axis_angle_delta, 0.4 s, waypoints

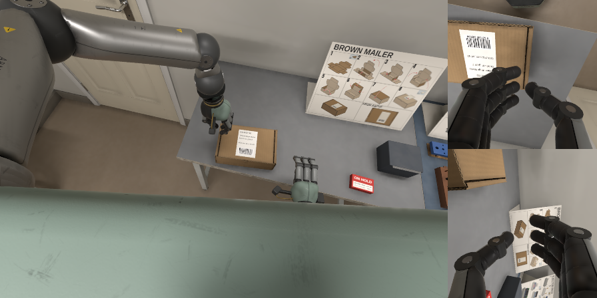R 371 -241 158, 97 -10 -24, 24 -2 97, 22, tips 0 -21 145, 23 19 146, 0 19 147, -23 19 146. L 495 40 178, 2 -9 -100, 10 99 -9, 6, tips 0 13 145, 23 -11 147, 0 -11 147, -23 -11 147. Base. Head 3 66. Camera 114 3 823, 41 2 -91, 5 -100 0

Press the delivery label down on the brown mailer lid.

right position: 0.0 0.1 0.0; gripper: 2.1; thumb: 0.0 0.0 0.0; index: 0.0 -0.1 0.0; middle: 0.0 0.1 0.0; ring: 0.0 0.0 0.0
left position: -1.3 5.8 2.9; rotation: 0.50 0.86 -0.10 0.4; gripper: 0.6; thumb: 0.0 -0.1 0.0; index: 0.0 0.0 0.0; middle: 0.0 0.0 0.0; ring: 0.0 0.0 0.0
base: 0.0 0.0 0.0
head: -0.1 -0.1
